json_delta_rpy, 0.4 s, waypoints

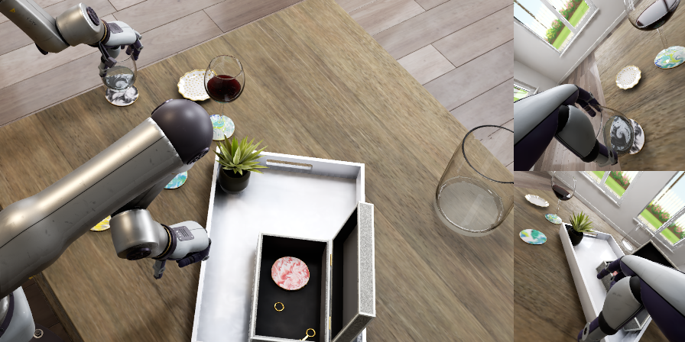R 426 -251 147, 0 0 -100, 98 -19 0, 62, tips 17 -6 137, 28 109 138, 6 36 98, -11 31 88. L 706 263 124, 1 18 -98, -100 0 -1, 76, tips 16 -5 138, 27 -98 138, 5 -97 138, -16 -94 134. Camera -165 -805 1557, 49 34 -80, 67 -73 10

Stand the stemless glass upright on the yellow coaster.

{"right": {"position": {"x": 0.3, "y": -0.1, "z": 0.2}, "rotation": {"roll": 0.0, "pitch": 0.0, "yaw": -0.1}, "thumb": {"thumb_x": 0.0, "thumb_y": -0.7, "thumb_z": 0.0}, "index": {"index_x": 0.1, "index_y": -0.1, "index_z": 0.0}, "middle": {"middle_x": 0.0, "middle_y": 0.1, "middle_z": 0.2}, "ring": {"ring_x": 0.0, "ring_y": 0.1, "ring_z": 0.2}}, "left": {"position": {"x": -3.4, "y": -2.3, "z": 1.0}, "grip": 0.58, "thumb": {"thumb_x": 1.7, "thumb_y": -27.4, "thumb_z": -1.3}, "index": {"index_x": -2.0, "index_y": 19.8, "index_z": -1.0}, "middle": {"middle_x": 0.0, "middle_y": 9.6, "middle_z": -1.0}, "ring": {"ring_x": -0.2, "ring_y": 0.2, "ring_z": 0.0}}}
